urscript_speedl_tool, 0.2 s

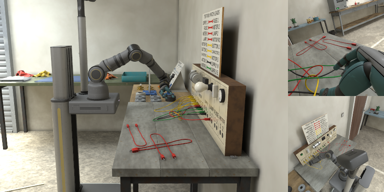R 158 382 1771, 52 53 -67, -79 0 -61, 29, tips 13 11 104, 13 68 106, 6 37 63. Base. Camera 499, 0 21 98, 100 0 0

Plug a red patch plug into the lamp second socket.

speedl(in_tool([0.057, 0.127, 0.089, -0.60, 0.01, 0.37]), a=5)
rq_move(161)
set_thumb([0.000, 0.000, 0.000])
set_index([0.000, 0.000, 0.000])
set_middle([0.000, 0.000, 0.000])
set_base([0.000, 0.000, 0.00])
